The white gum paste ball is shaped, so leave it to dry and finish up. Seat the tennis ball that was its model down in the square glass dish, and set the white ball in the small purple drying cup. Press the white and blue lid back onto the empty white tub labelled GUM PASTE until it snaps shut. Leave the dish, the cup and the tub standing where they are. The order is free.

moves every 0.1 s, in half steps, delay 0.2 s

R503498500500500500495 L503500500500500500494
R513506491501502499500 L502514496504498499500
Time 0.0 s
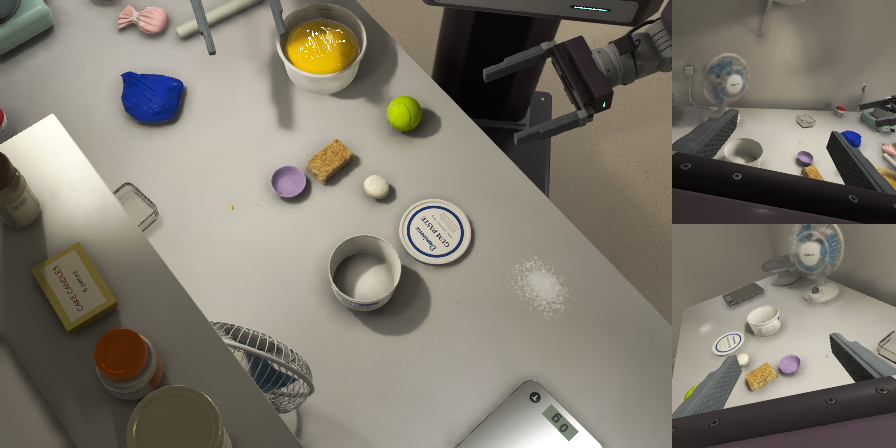C565 R467808481528541413405500469110e481726534 L565787437406517469470504595110e629712458

R531518475504504496488 L499536487511492498485
R551532458507506493500 L497560479517486495500
R566542447509506492493 L497580473524484494491
R573548441510508491500 L498590470527482492500
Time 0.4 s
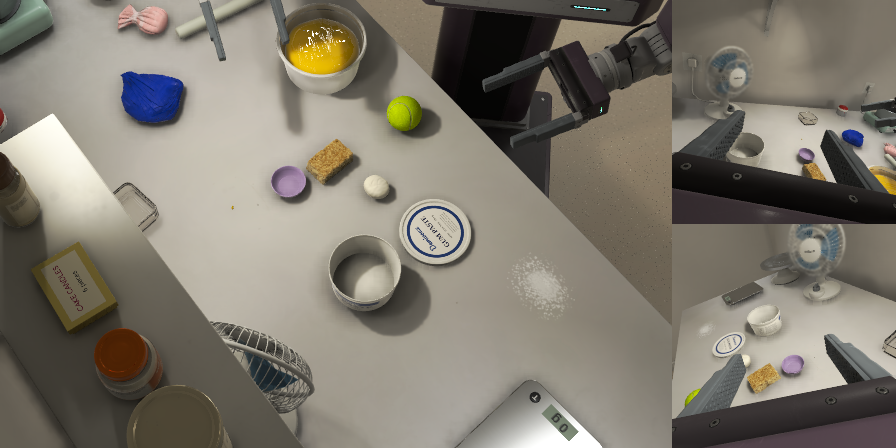C565 R472812476527543414404503472098e481725531 L564794434408521466465498594095e627717455

R575550439510508491493 L496594469529480490490
R576550441510508491500 L498594470529480490500
R576550441510510491493 L498594470529478490491
R576550441512510489500 L499594472529478490500
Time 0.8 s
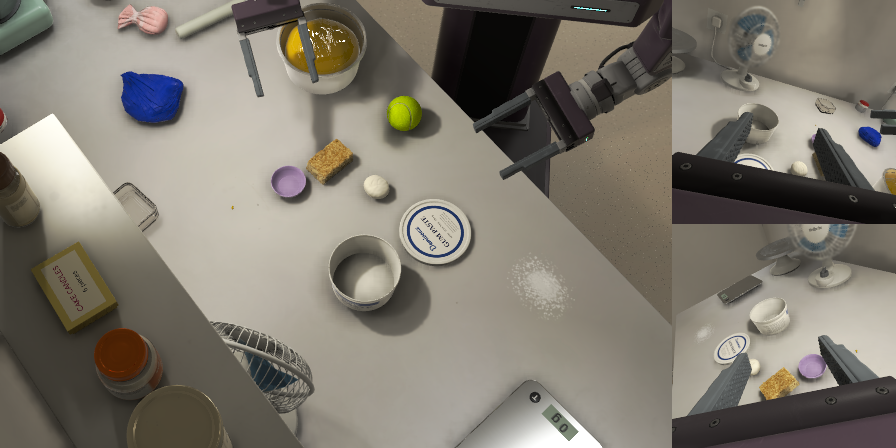C565 R485821464526546415403511477084e480726524 L563811429413531461455483588076e622725450

R577550442512508489492 L497594473529480490490
R577550442512508492500 L497594473529480490500
R576550441512510492493 L499594472529480490492
R576550441510510491500 L500590473527480492500
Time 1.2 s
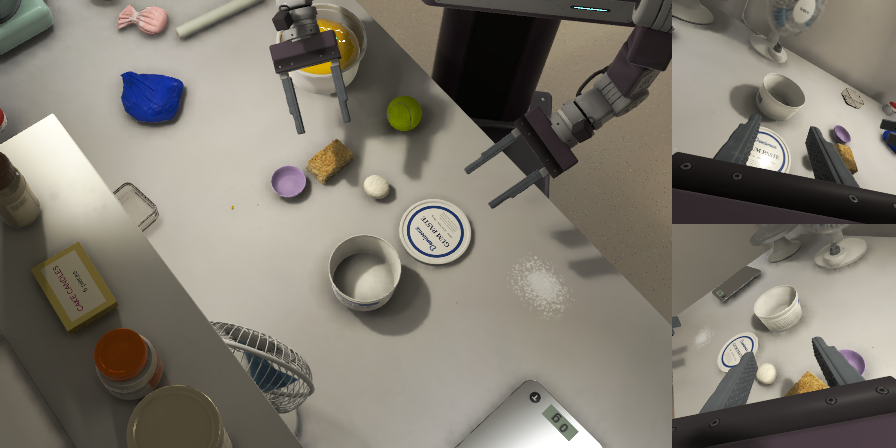C565 R503833450524552418403520485069e479735504 L562833422423546457440468574057e613738446

R576550441510510491493 L499586474527480492496
R576550441510510491500 L498572480523482493500
R576548441509510492493 L501554486516488494500
R574546442509508492500 L502530493510492496500
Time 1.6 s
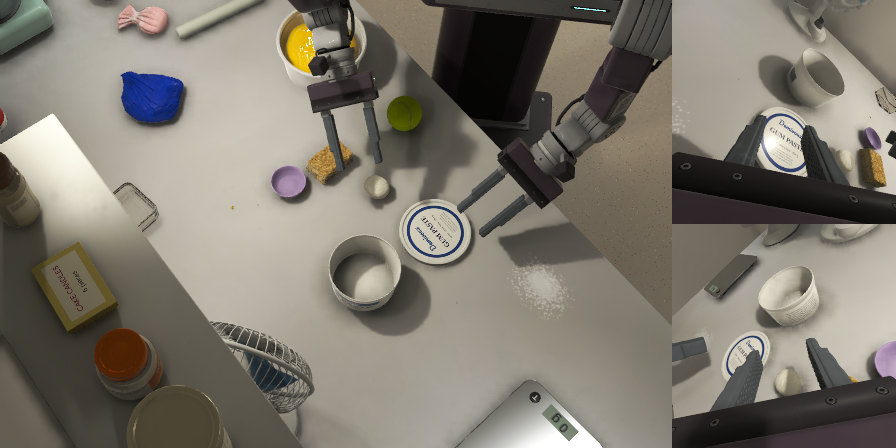C565 R516843439522556421404527492055e484742486 L561850417430557457431459560045e609746446

R573546444509508492497 L503510497
R561538451507508493500 L501500501
R546526465506508495500
R527514479
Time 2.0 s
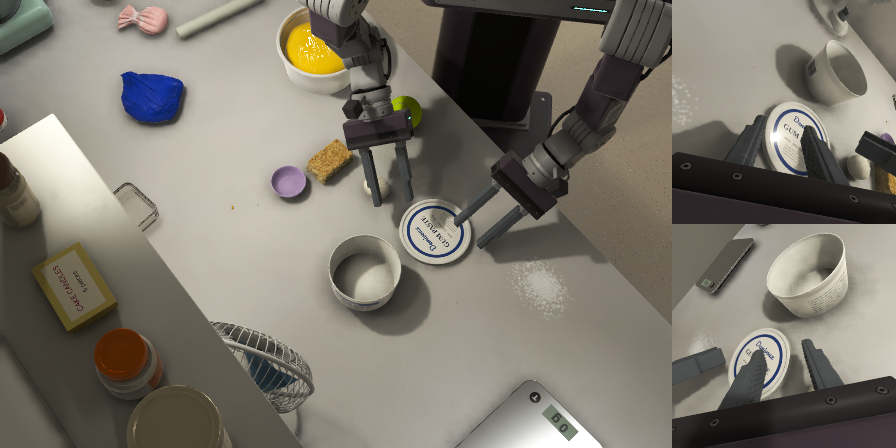C565 R531853427522561424406534500045e503750464 L561856415433561458427457553045e607750446

R512506492
hold
hold
hold
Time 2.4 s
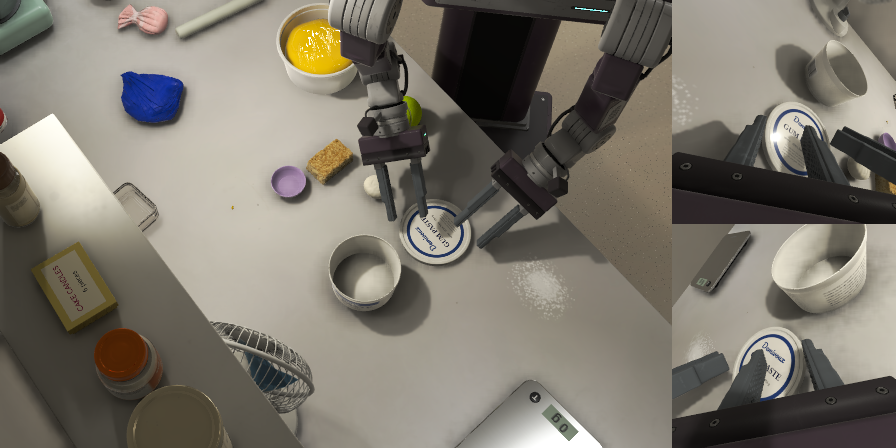C565 R536856423521562424406535503045e514753458 L561856415433561458427457554045e607750446

hold
R503496500
L503496503
hold
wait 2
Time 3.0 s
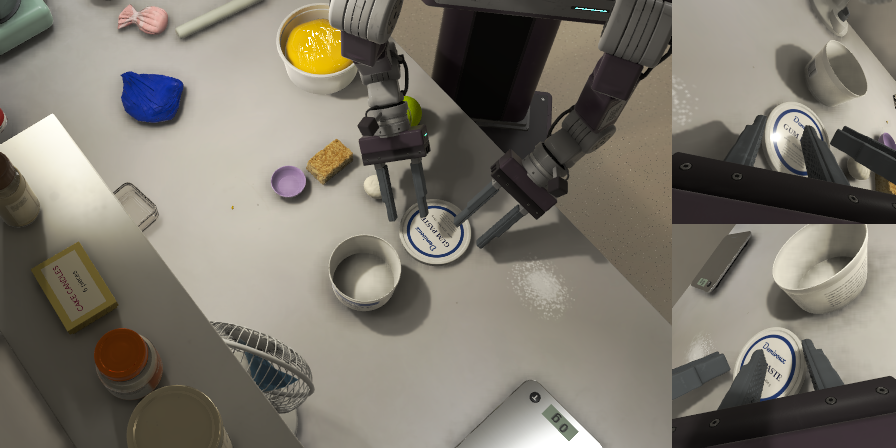C565 R536856423521562424406535503045e514753458 L561855415433561458427457554045e607750446

L501500501
R501502501499500499500 L499504501
R503506503 L497508503500500497500
R503510503 L497510503
R501510501 L497510503
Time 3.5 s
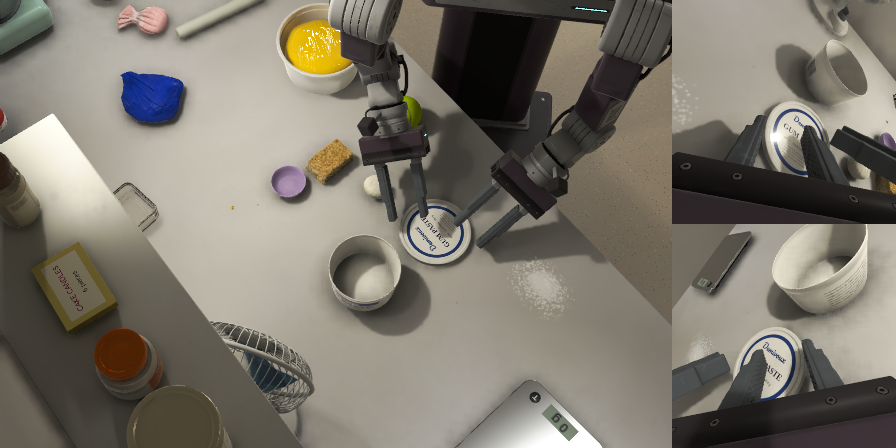C565 R536856423521561424407536503045e514753458 L561856415433561458427458554045e607750446

R501510501 L500510503
R501508501 L501508501
R501508501 L501508501
R501508501 L501508501
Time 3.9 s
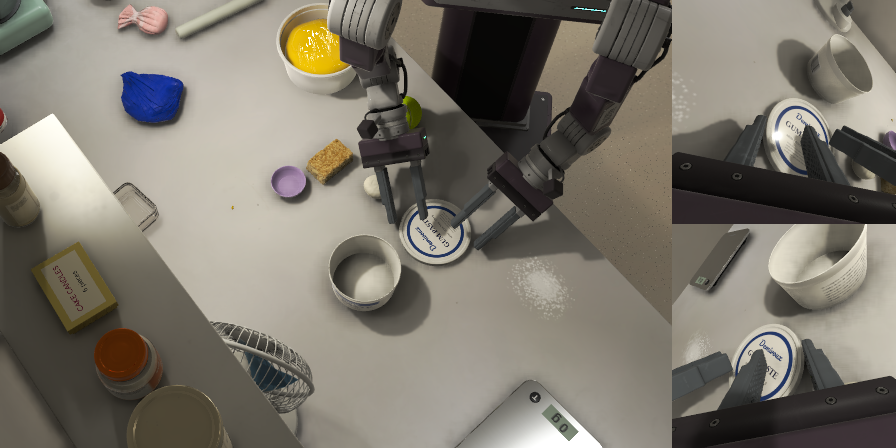C565 R536859423521561424407536503045e514756458 L560858416434562458427458554045e606752446

R501508501 L501508501
R501508501 L501508501
R501498501 L501498501
hold
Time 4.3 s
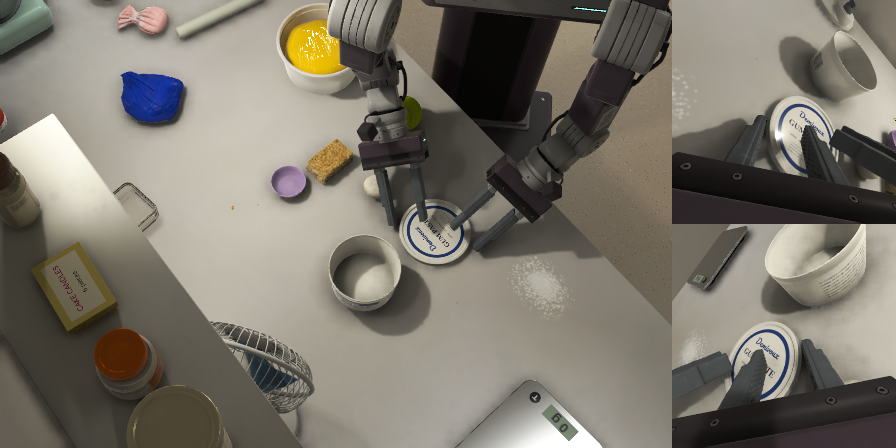C565 R536860423521561424407536503045e514758458 L560860415434562458427458554045e606754446

hold
hold
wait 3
R506498500 L500498503
R508498501 L496496504
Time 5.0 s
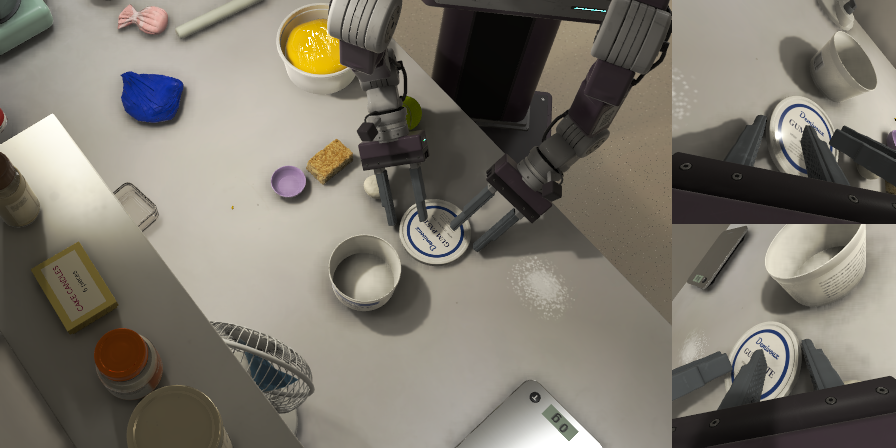C565 R536860423521561424407536503045e514758458 L560860415434562458427458554045e606754446

R510496499 L493496504
R510498499 L491498505
R507498499
hold
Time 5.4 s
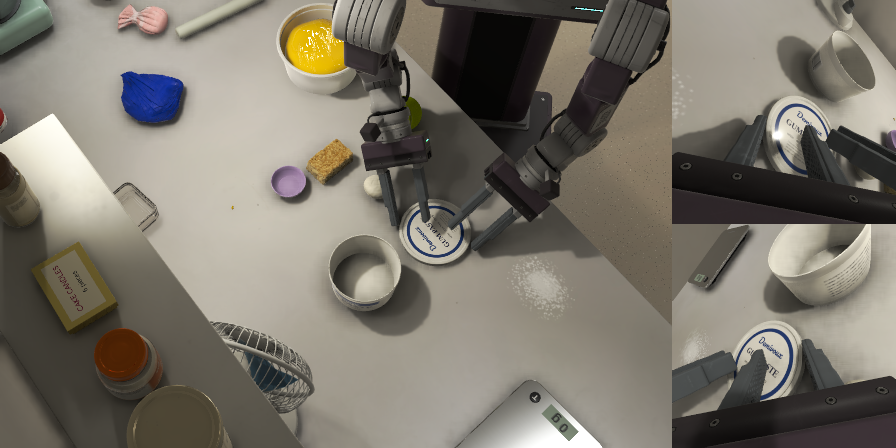C565 R537860423521561424407536503045e515758457 L559860416434562458426458553045e605754446

hold
R504476499 L496478501
R504454499 L496454501
R501438499 L496436501
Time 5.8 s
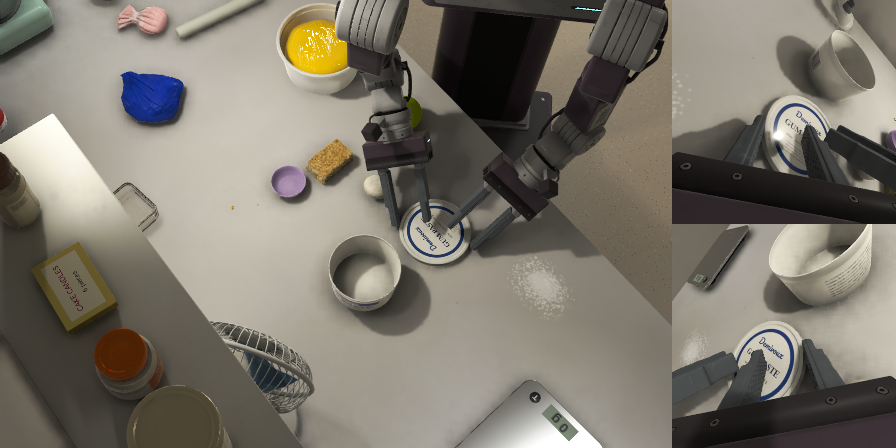C565 R537860423520561424407535503046e516758457 L559860416435563458426459553046e604754447

R500434497 L492432499
R488434489 L481434490500502503500
R477442480 L470442481
R462458469 L455456470
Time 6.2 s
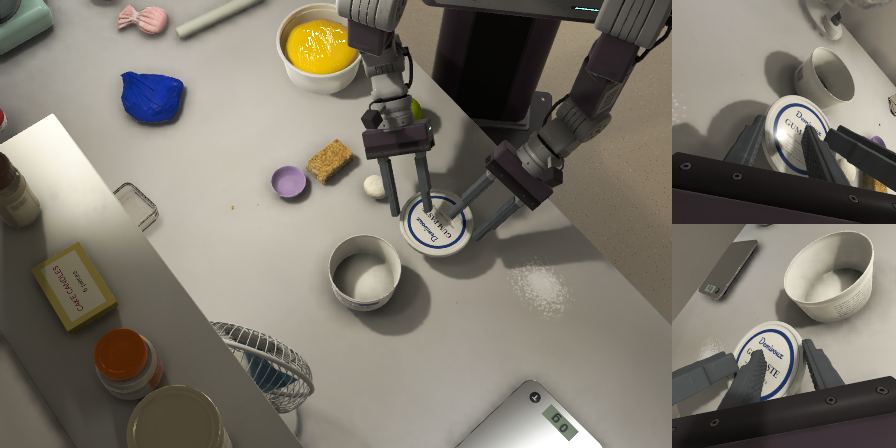C565 R536846422520562424406535503046e516743459 L557846415435562457426459553046e604740450

R454472463 L447472467
R458484468 L451484472
R469490477 L462488478
R485494486 L479492489
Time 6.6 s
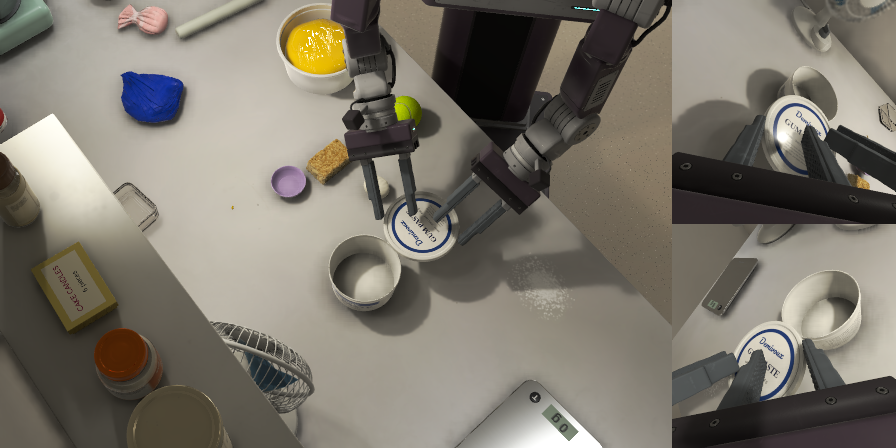C565 R527840415521561424407535503046e511735464 L548840409434562458426459553046e602736453

hold
L499496501
hold
hold
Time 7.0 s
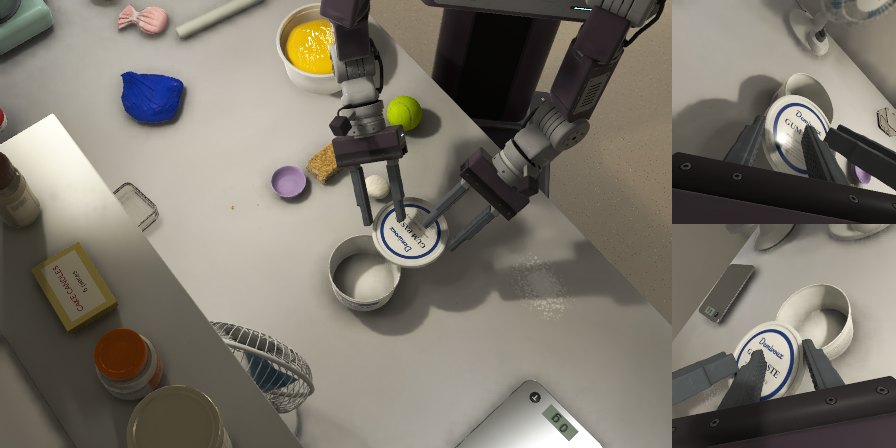C565 R524839413521561424407535503046e510734465 L545839407434562458426459553046e601736453

hold
R484500488 L477500489
R462500472 L455500473
R446502460 L440502462
R442504458 L434500459
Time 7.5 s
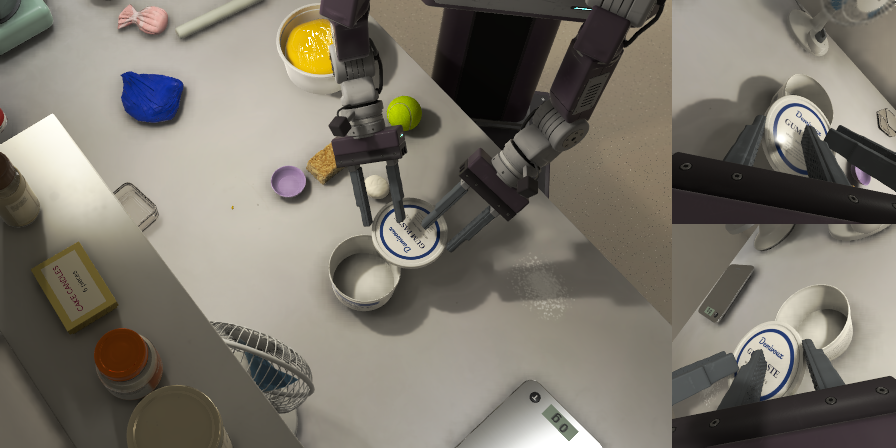C565 R522840412520561424407535503046e508734466 L543839405434562458426458553046e599738453

R443502460 L436500461
R448500463 L443500465
R463504474 L458502476
R480508483 L473506484
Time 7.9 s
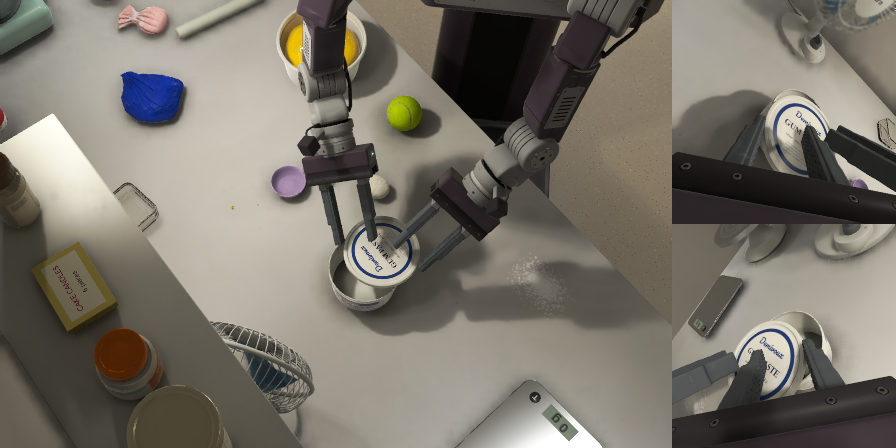C565 R511841404521561424407536503046e504736468 L532840397434563458426458553046e596743454

R493512493 L485510495
R500516497 L494514500
R499510501 L501508501
R496504504 L508502501
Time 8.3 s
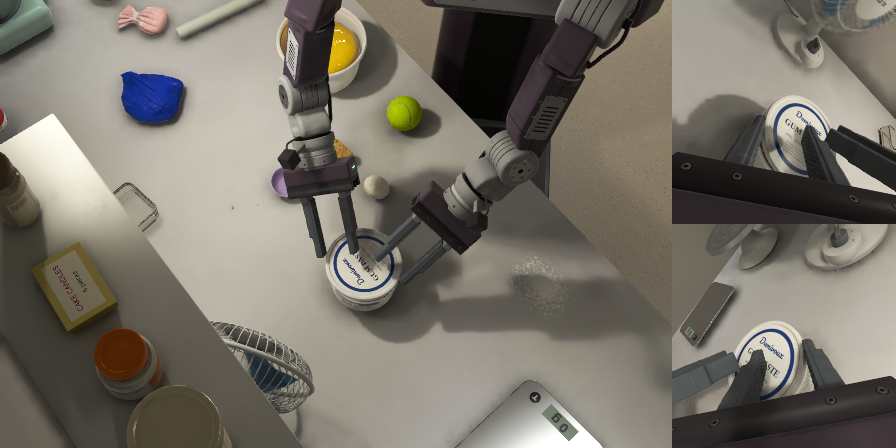C565 R504842400521561424407536503046e502740468 L526842393434563458426459553046e594749454

R496502504 L513500499
R501504501 L514502498
R507502499
R511500498
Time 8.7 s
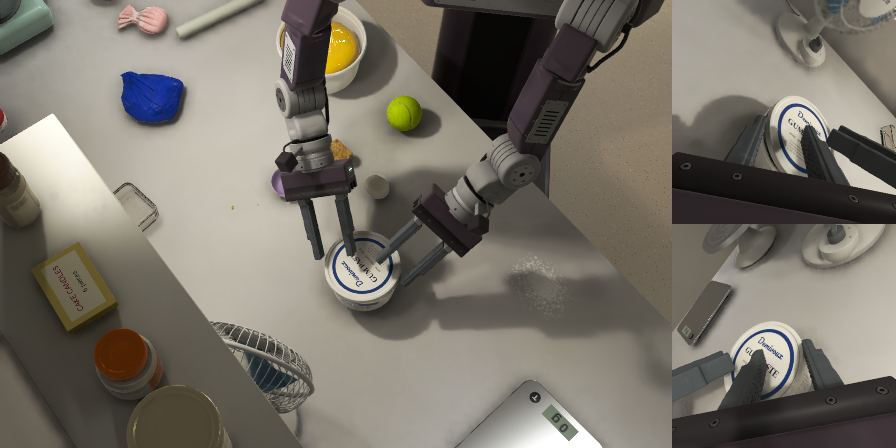C565 R503844400521561424407536503045e501742468 L526844393434562458427458554045e594751453

R511498501
R508498501
R506498500
hold
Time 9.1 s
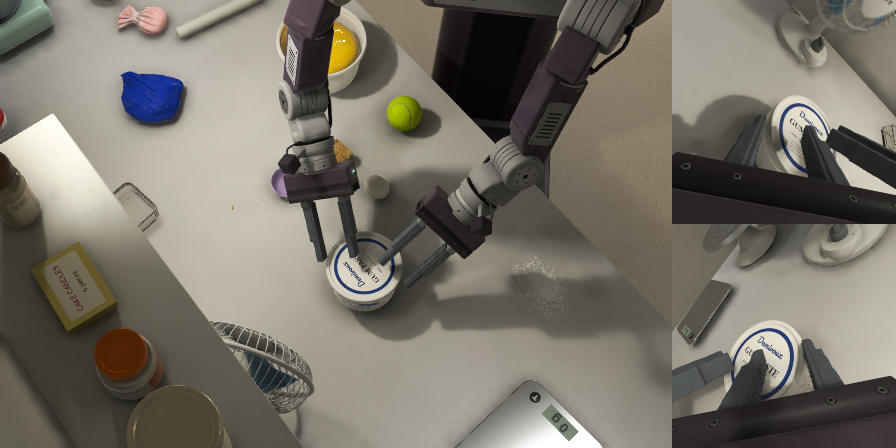C565 R505845400521561424407536503045e502742467 L527844392434562458427458554045e595751453

hold
hold
R495498497 L506500495
R489502494 L507506486
R489508491503500500500 L502514485
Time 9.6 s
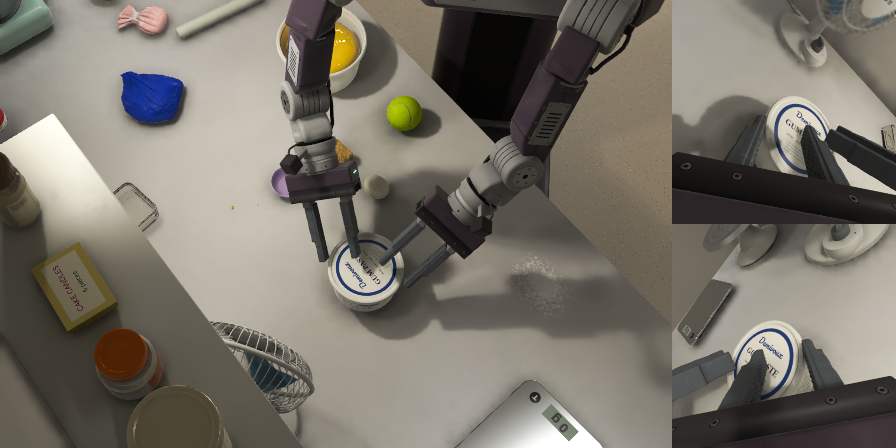C565 R505845400521561424407536503045e502742467 L527844392434562458427458554045e595751453

R494512490 L498520489
R499512493 L499518493499498501500
R501510499 L501514499
R503510503 L501510501
